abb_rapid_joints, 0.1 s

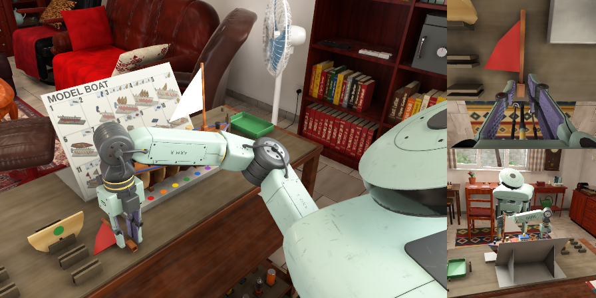R joints 3 109 -71 92 -69 107 71, 564 358 41, 0 0 -100, 41 -91 0, 24. Torso joints 422. Base. Camera -100 396 653, 80 -33 -51, -37 -93 2
MoveAbsJ [3.0,109.5,-71.3,91.9,-68.9,106.9,71.2], vmax, fine, tool0;
g_MoveTo 24.2;
Set_torso [421.7];
Set_base [0.0,0.0,0.0];

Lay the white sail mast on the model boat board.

MoveAbsJ [6.4,113.6,-67.6,96.5,-72.7,104.5,72.2], vmax, fine, tool0;
Set_base [0.0,-0.2,0.0];
